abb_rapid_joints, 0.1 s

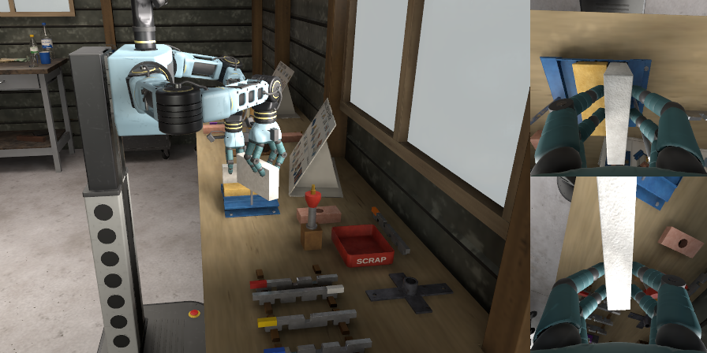R joints 97 77 -96 129 91 -89 27, 372 -278 224, 1 0 -100, 90 43 1, 25, tips 18 -21 130, 19 20 131, -19 20 131, -19 -21 131. L joints 81 30 -104 124 71 -79 8, 313 50 107, 1 0 -100, -3 100 0, 30, tips 19 22 131, 19 -24 131, -19 -25 131, -19 21 131. Torso joints 754. Base. Camera 202 -1455 677, 13 92 -37, 99 -14 0
T_ROB_R: MoveAbsJ [96.6,77.1,-96.2,129.1,90.9,-89.1,26.5], vmax, fine, tool0;
T_ROB_R: g_MoveTo 24.9;
T_ROB_R: Set_thumb [18.0,-20.9,130.5];
T_ROB_R: Set_index [18.6,20.2,130.6];
T_ROB_R: Set_middle [-18.6,20.3,131.1];
T_ROB_R: Set_ring [-18.6,-20.8,130.6];
T_ROB_L: MoveAbsJ [80.5,30.1,-104.3,124.1,71.5,-79.3,8.4], vmax, fine, tool0;
T_ROB_L: g_MoveTo 29.5;
T_ROB_L: Set_thumb [18.6,21.9,130.7];
T_ROB_L: Set_index [18.6,-23.8,130.9];
T_ROB_L: Set_middle [-18.6,-24.5,131.2];
T_ROB_L: Set_ring [-18.6,21.4,131.0];
Set_torso [753.7];
Set_base [0.0,0.0,0.0];

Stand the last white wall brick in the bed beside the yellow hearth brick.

T_ROB_R: MoveAbsJ [100.0,62.8,-93.9,127.0,96.5,-90.5,18.3], vmax, fine, tool0;
T_ROB_R: g_MoveTo 9.8;
T_ROB_R: Set_thumb [17.9,8.4,117.2];
T_ROB_R: Set_index [18.6,-23.5,99.7];
T_ROB_R: Set_middle [-18.6,-24.2,100.4];
T_ROB_R: Set_ring [-18.6,22.7,102.1];
T_ROB_L: MoveAbsJ [80.8,30.1,-104.0,124.5,71.8,-79.6,8.6], vmax, fine, tool0;
T_ROB_L: g_MoveTo 39.5;
T_ROB_L: Set_thumb [18.6,28.9,130.7];
T_ROB_L: Set_index [18.6,-29.8,130.9];
T_ROB_L: Set_middle [-18.6,-29.5,131.2];
T_ROB_L: Set_ring [-18.6,29.4,131.0];
